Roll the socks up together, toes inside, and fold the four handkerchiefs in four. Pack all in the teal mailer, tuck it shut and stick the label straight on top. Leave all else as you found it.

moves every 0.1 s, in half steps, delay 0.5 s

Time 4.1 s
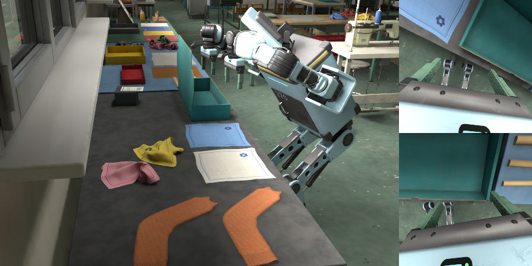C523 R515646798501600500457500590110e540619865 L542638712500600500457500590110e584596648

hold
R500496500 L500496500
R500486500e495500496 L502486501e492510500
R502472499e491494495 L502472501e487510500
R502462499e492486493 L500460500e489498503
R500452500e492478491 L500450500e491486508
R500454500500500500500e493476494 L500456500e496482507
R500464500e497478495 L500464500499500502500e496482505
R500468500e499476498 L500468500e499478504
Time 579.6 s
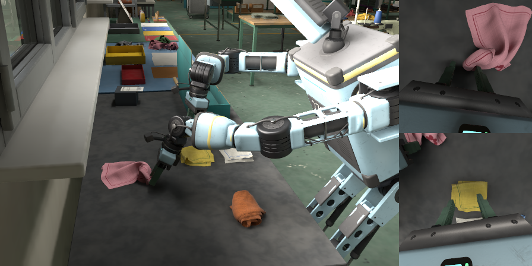C523 R495649600483598494465500594052e533601674 L463673549453588498496501600045e556616514

hold
hold
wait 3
L500500500500500500493
hold
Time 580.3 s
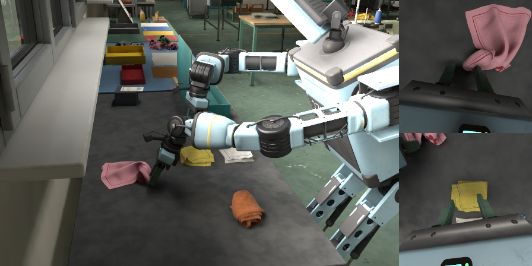C523 R495649600483598494465500594052e533601674 L463673549453588498496501600040e556616514

hold
hold
L500500500500500500492
hold
hold
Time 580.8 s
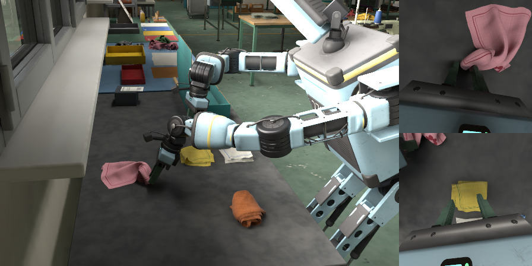C523 R495649600483598494465500594052e533601674 L463673549453588498496501600030e556616514

hold
L500500500500500500493
hold
hold
hold
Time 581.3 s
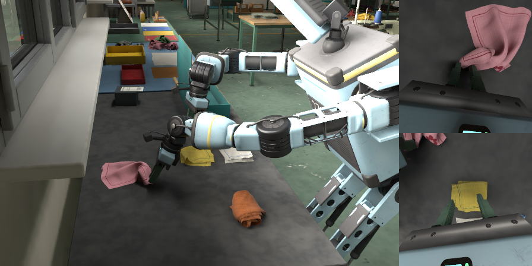C523 R495649600483598494465500594052e533601674 L463673549453588498496501600022e556616514

L500500500500500500493
hold
hold
hold
L500500500500500500494
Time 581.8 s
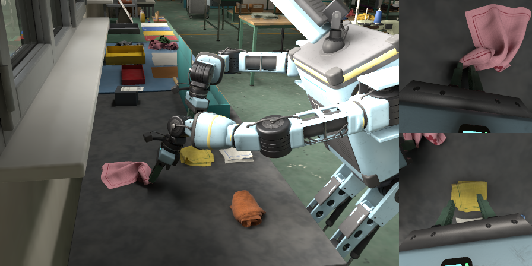C523 R495649600483598494465500594052e533601674 L463673549453588498496501600015e556616514

hold
hold
hold
hold
hold
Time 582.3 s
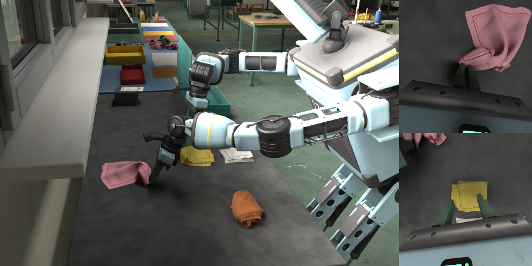C523 R495649600483598494465500594052e533601674 L463673549453588498496501600000e556616514

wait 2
L511500499500488500511
L521500500500476500522e503494488
L527500500500472500500
L525498499500474500500
L515506498500484500500
L504512499
L498516499
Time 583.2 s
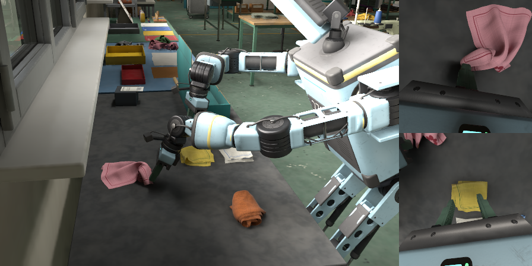C523 R495649600483598494465500594052e533601674 L464673549453588495490500600006e556616513

L496514499
L492510498
L488504497
L487500496
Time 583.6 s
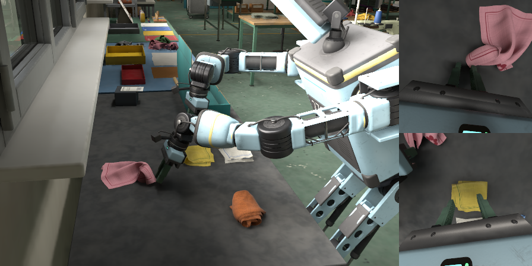C523 R496649600483598494465500594052e533601674 L469673549454588488475500597022e556616512

L485500496
L484498497
L484500497
L485500496
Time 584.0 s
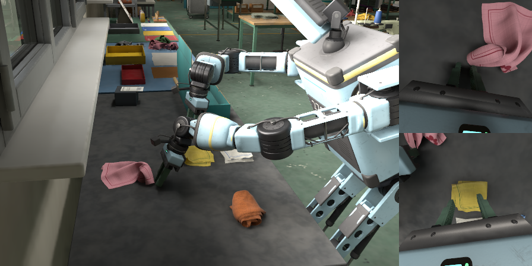C523 R495649600483598494465500594052e533601674 L468676549455588488475500597022e556617513

L487500496
L491500495
L496500499
hold
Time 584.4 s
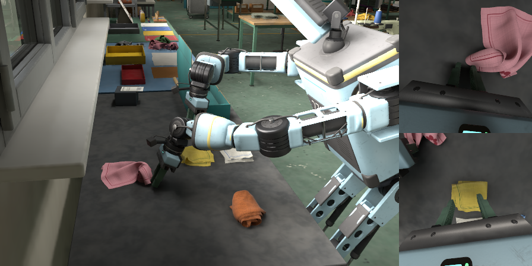C523 R495649600483598494465500594052e533601674 L464676548455588488475500597022e556617517

hold
hold
hold
L500500500500500500494
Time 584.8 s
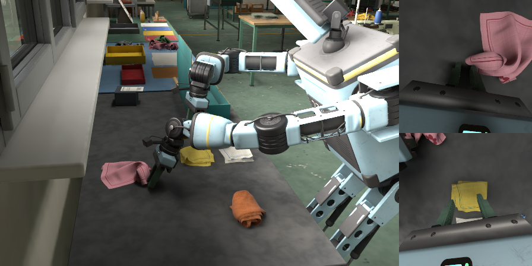C523 R495649600483598494465500594052e533601674 L462676547455588488475500597022e555617520

hold
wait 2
L498500499500500500495
hold
hold
